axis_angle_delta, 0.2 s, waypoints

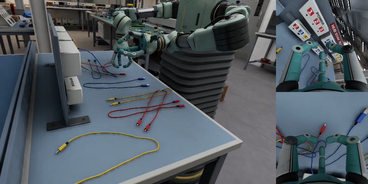R 486 -70 51, 0 0 -100, 17 99 0, 26, tips 0 -21 132, 18 10 132, -19 11 133. L 568 139 216, 98 -14 -10, 10 -2 99, 26, tips 0 21 146, 18 -11 146, -19 -11 147. Base. Camera 828 814 384, -41 -79 -46, -90 43 8

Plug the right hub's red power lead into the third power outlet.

right position: -1.1 0.0 -1.3; rotation: -0.03 0.04 1.00 1.0; gripper: 2.6; thumb: 0.0 0.0 -0.1; index: 0.0 0.0 0.0; middle: 0.0 0.0 0.0
left position: 0.0 0.0 0.0; rotation: 1.00 -0.08 -0.01 0.1; gripper: 2.7; thumb: 0.0 0.0 0.0; index: 0.1 0.0 0.0; middle: 0.0 0.0 0.0
base: 0.0 0.0 0.0
